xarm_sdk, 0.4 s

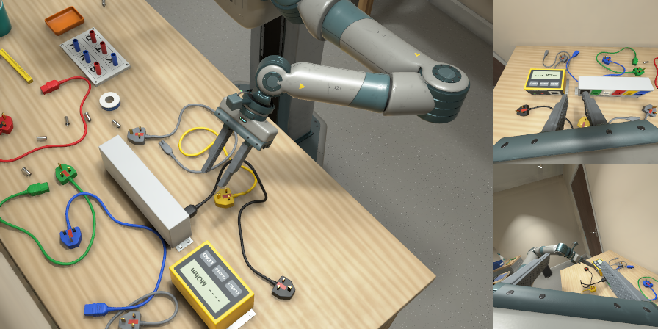R 369 100 1289, 12 98 -16, 88 -18 -44, 128. L 468 469 1013, 62 6 -78, 20 -98 8, 39. Camera 853 1089 2156, -33 -44 -83, -81 59 1
right.set_servo_cartesian([369.1, 100.1, 1289.5, -110.5, -62.1, 11.3])
right.set_gripper_position(850)
left.set_servo_cartesian([467.8, 469.3, 1013.2, 174.0, -37.9, 15.5])
left.set_gripper_position(259)

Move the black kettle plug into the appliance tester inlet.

right.set_servo_cartesian([369.0, 100.2, 1289.5, -110.4, -62.2, 11.2])
left.set_servo_cartesian([470.9, 434.5, 933.1, 179.6, -30.5, 3.6])
